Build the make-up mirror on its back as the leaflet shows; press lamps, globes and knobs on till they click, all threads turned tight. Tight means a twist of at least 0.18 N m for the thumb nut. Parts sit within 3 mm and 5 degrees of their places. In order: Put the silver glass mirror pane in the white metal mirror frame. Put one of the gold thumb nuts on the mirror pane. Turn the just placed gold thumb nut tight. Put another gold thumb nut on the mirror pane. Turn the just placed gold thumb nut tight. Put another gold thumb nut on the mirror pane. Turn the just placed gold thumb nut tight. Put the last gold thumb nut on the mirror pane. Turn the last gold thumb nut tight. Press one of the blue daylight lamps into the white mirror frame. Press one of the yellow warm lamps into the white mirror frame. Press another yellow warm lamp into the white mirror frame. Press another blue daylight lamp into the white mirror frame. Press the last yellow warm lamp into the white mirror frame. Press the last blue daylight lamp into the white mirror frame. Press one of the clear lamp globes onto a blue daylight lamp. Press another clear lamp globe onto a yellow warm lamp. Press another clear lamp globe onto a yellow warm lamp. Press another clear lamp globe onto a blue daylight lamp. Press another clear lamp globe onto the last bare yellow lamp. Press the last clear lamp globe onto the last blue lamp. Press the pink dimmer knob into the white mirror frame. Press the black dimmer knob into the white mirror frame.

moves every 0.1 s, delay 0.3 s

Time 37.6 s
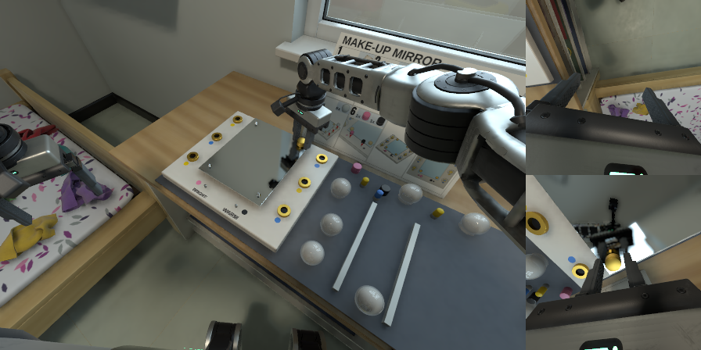C552 R528614367500600500431500572034e555541302 L410592302500600500417500445104e372531241 E505552

R499500500500466500500
R500500500500488500466
hold
hold
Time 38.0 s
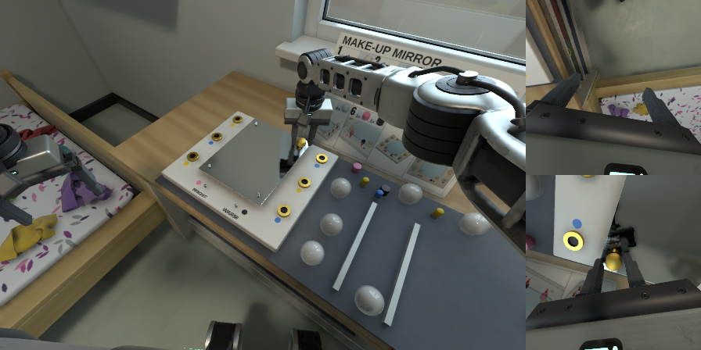C552 R528614367500600500401500488034e555542302 L410592302500600500417500445104e372531241 E505552

hold
R500500500500504500500e500496500
R500500500500524500500e500496500
R500500500500546500500
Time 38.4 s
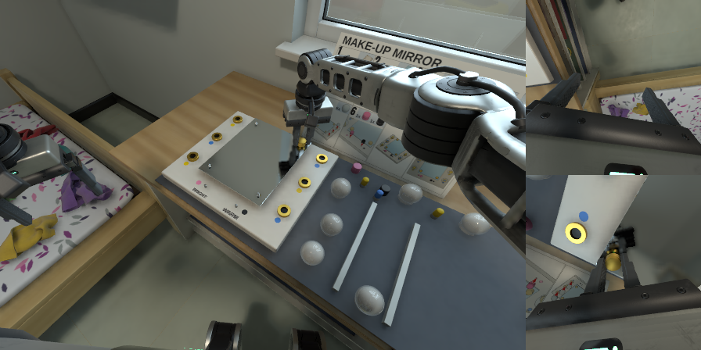C552 R528614367500600500401500484025e555542302 L410592302500600500417500445104e372531241 E505552

R500500500500557500500
R500500500500559500500
R500500500500559500500
R500500500500559500500e500497500
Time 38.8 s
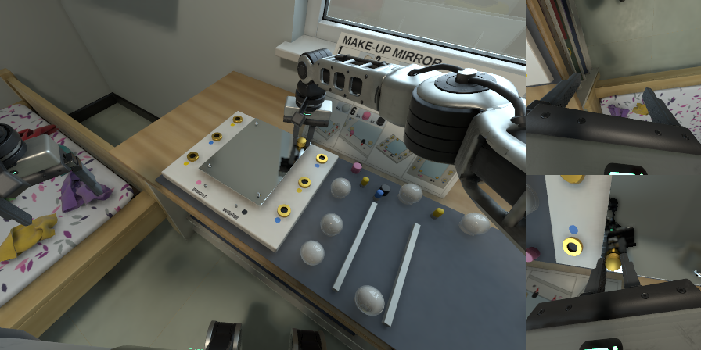C552 R528614367500600500404500529025e555541302 L410592302500600500417500445104e372531241 E505552

R500500500500559500500
R500500500500559500500
R500500500500559500500
R500500500500559500500
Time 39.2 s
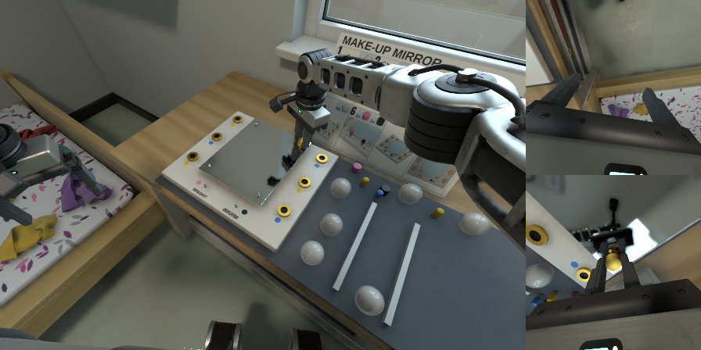C552 R528614367500600500472500596025e555541302 L410592302500600500417500445104e372531241 E505552

R500500501500558500500e498497500
R500500501500558500500
R500500501500559500500
R500500501500560500500
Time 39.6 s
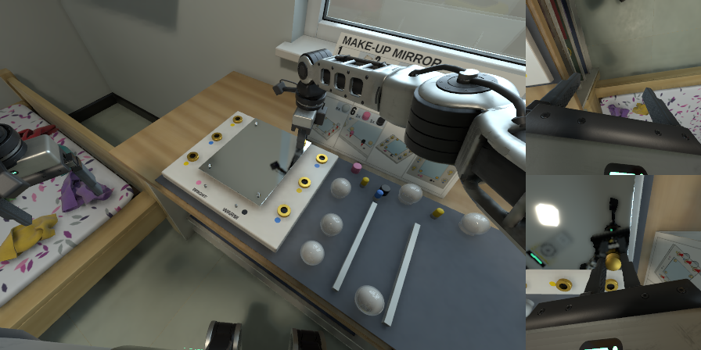C552 R528614366500600500546500589025e555542302 L410592302500600500417500445104e372531241 E505552

R500500501500559500500
R500500501500559500500e499496499
R500500501500559500500
R500500501500559500500
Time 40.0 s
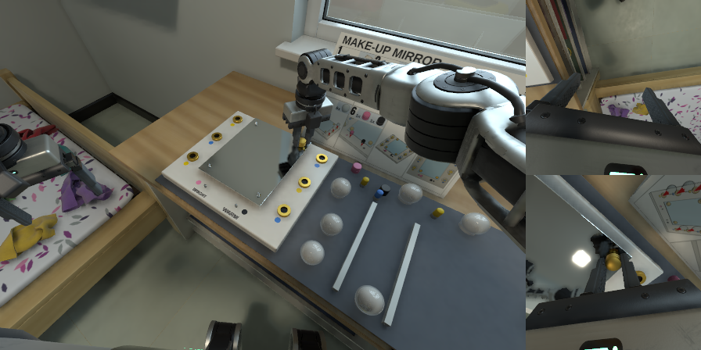C552 R528614367500600500598500522025e555541302 L410592302500600500417500445104e372531241 E505552

R500500501500559500500
R500500501500559500500
R500500501500559500500
R500500501500559500500e499496500
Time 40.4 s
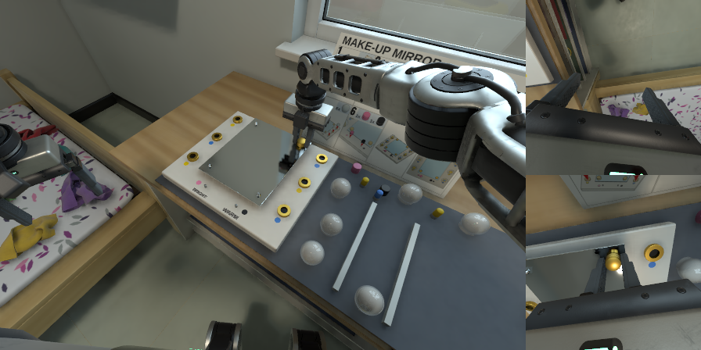C552 R528614367500600500572500431025e554541302 L410592302500600500417500445104e371531241 E505552

R500500501500559500500
R500500501500559500500
R500499500500559500500
R500499500500555500500
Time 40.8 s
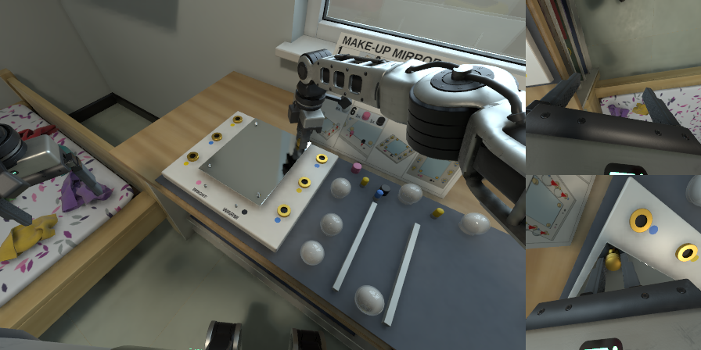C552 R528614367500600500504500400025e554540302 L410592302500600500417500445104e372531242 E505552

R500499500500535500500
R500499500500513500500
hold
hold
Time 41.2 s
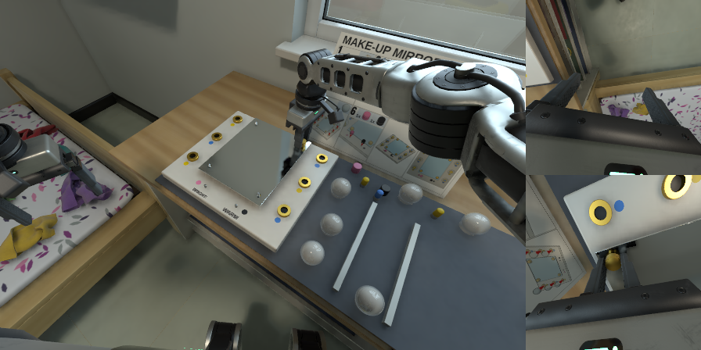C552 R528614366500600500430500428025e555540302 L410592302500600500417500445104e371531241 E505552

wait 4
R501498500
hold
hold
R500498500500500500510
R500498500500500500509
hold
hold
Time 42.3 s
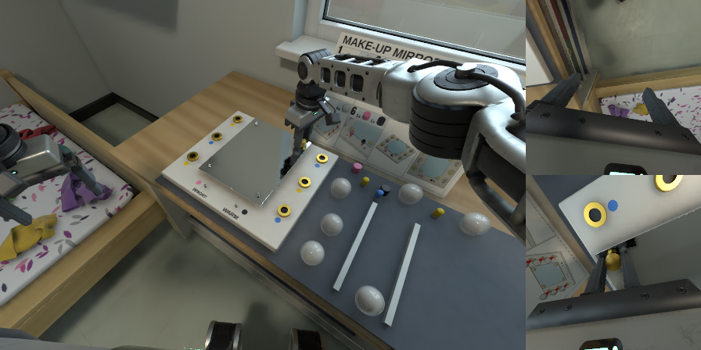C552 R528614366500600500427500432025e555540302 L410592302500600500417500445104e372531241 E505552

R500501500500487500500
R500501500500464500500
R500501500500447500500e498499500
R500500500500442499500
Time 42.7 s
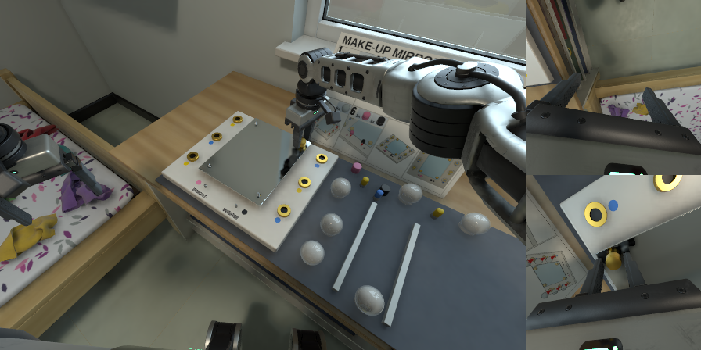C552 R528614367500600500428500430034e555539302 L410592302500600500417500445104e372531241 E505552

R500499500500441499500
R500501499499441500500
R500501500499441500500
R500500500500441500500
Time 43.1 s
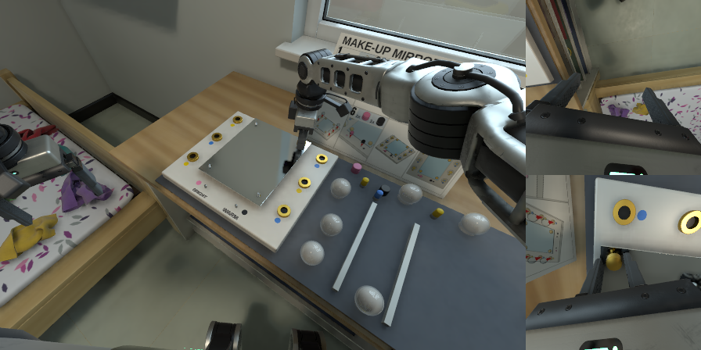C552 R529614367500600500486500401034e554540302 L410592302500600500417500445104e372531241 E505552

R500499500500441500500e502497500
R500500500500441500500
R499500500500441500500
R500500500500441500500
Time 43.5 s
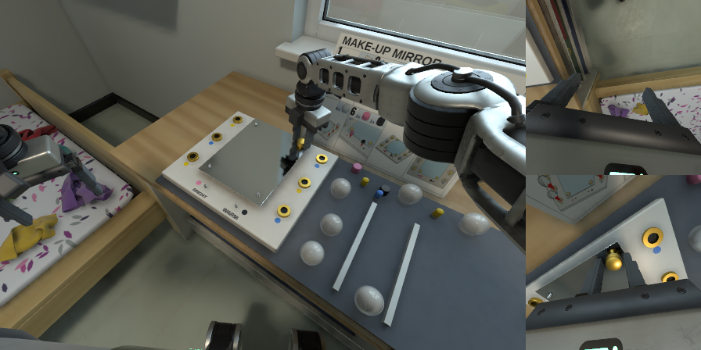C552 R529614367500600500575500434034e555540302 L410592302500600500417500445104e372532241 E505552

R500500500500441500500
R500500500500441500500e500499500
R500500500500441500500
R500499500500441500500
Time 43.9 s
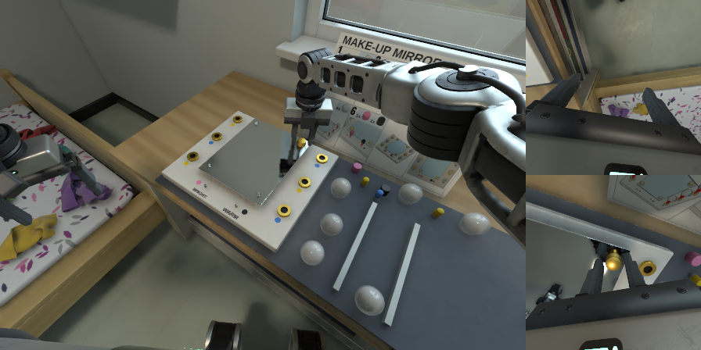C552 R528614367500600500599500515034e555541302 L410592302500600500417500445104e372531241 E505552

R500500500500442499500
R501501500500441499500
R500501500500441500500e500500500
R500500500500441500500
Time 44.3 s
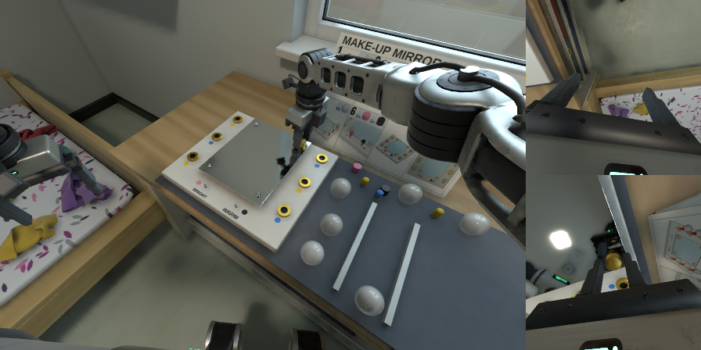C552 R528614367500600500561500580034e555541302 L410592302500600500417500445104e372531241 E505552

R500499500500441500500
R500500500500441500500
R500500500500441500500e500498500
R500500500500441500500
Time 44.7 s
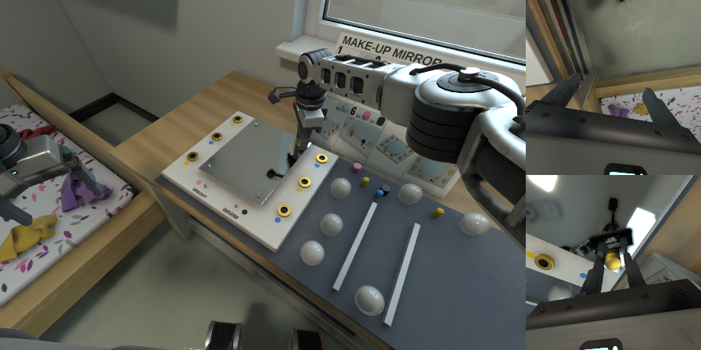C552 R529614367500600500478500598034e555541302 L410592302500600500417500445104e372531241 E505552

R500500500500441500500
R500501500500442500500
R500500500500455500500
R499500500500477500500
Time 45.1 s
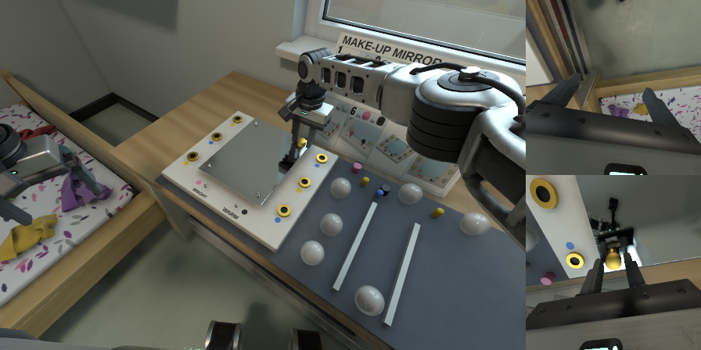C552 R528614367500600500406500535034e555541302 L410592302500600500417500445104e372531241 E505552

R500500500500493500466
hold
hold
hold
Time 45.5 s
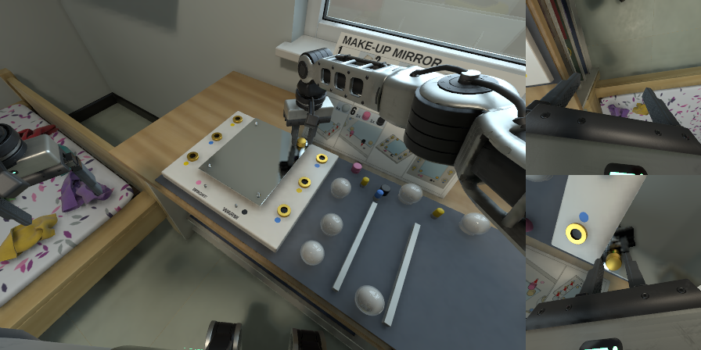C552 R528614366500600500401500484034e555542302 L410592302500600500417500445104e372531241 E505552

R500500501501514500500
R500500501501537500500e500496501
R500500501500553500500
R500499501500558500500
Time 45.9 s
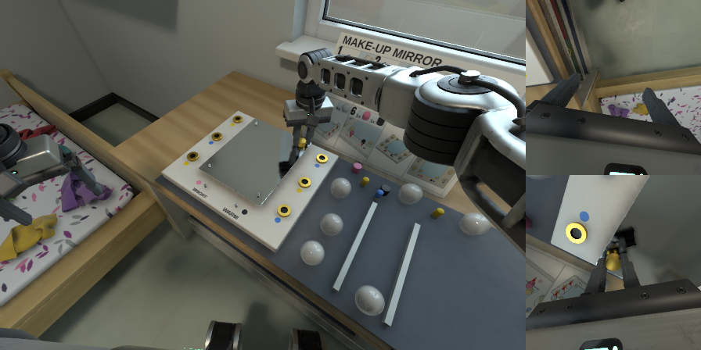C552 R528614366500600500401500485024e556542302 L410592302500600500417500445104e372531241 E505552

R500499501500559500500
R501499500500559500500
R501499500500559500500e500497502
R500499500500559500500
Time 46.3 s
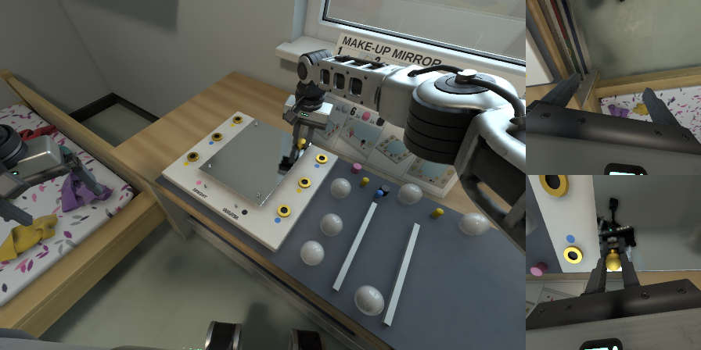C552 R528614367500600500413500549024e555542302 L410592302500600500417500445104e372531241 E505552

R500499501500559500500
R500499500500559500500
R501499500500559500500
R501499500500559500500e500497501
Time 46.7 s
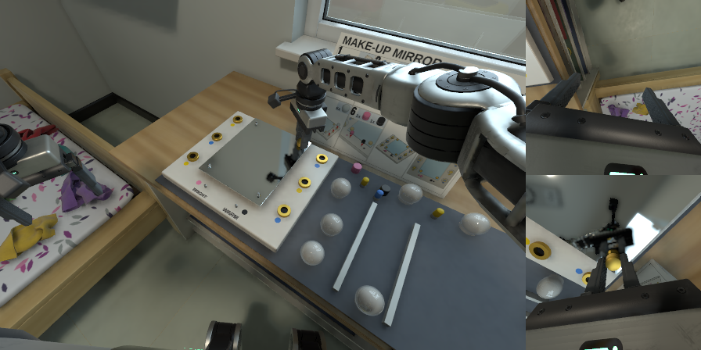C552 R528614366500600500482500598024e555541302 L410592302500600500417500445104e372531241 E505552

R501499500500559500500
R500499500500559500500
R500499500500559500500
R500499500500559500500
